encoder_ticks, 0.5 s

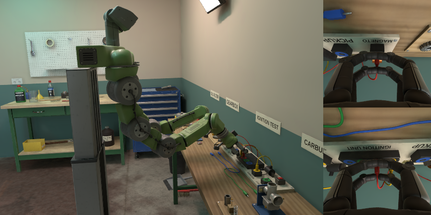R joints -28 14 25 70 6 -86 -37, 665 25 57, 65 0 -76, 0 100 0, 0, tips 18 -4 131, 18 5 131, -18 9 130, -18 -10 131. L joints 6 -2 39 74 28 -83 -73, 662 240 56, 65 0 -76, 1 100 1, 0, tips 18 4 130, 18 -5 130, -18 -5 128, -18 5 128. Torso joints 728. Base. Camera 147 -1241 585, 8 98 -20, 100 -8 -3
1732,2209,2329,2843,2120,1073,1624,0,18,-4,131,18,5,131,-18,9,130,-18,-10,131,2114,2021,2491,2891,2366,1104,1221,0,18,4,130,18,-5,130,-18,-5,128,-18,5,128,728,0,0,2048

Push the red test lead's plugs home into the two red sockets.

1737,2216,2303,2817,2103,1116,1618,0,18,21,106,18,-31,92,-18,-26,95,-18,25,95,2114,2031,2487,2880,2366,1105,1221,0,18,-20,107,18,30,94,-18,25,99,-18,-25,99,727,0,0,2048
